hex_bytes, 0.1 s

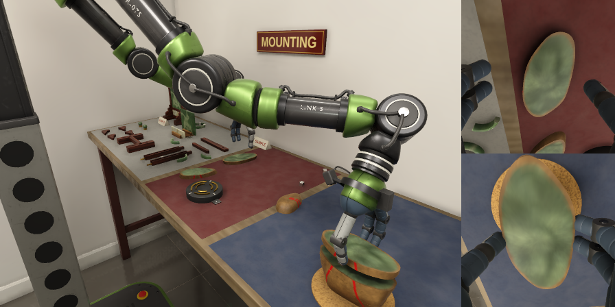R 215 375 446, 2 100 1, 81 -2 59, 63, tips 0 -40 145, 12 41 146, -12 40 146. L 35 410 1131, 0 100 -6, 49 -5 -87, 92, tips 0 55 145, 12 -54 147, -12 -54 147. Base. Camera 480, -1 38 93, 100 4 0

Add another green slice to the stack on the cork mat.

8027F883980080480B9E3800800800800800800800800800800800800800800800439800800800800800800800800800800800800
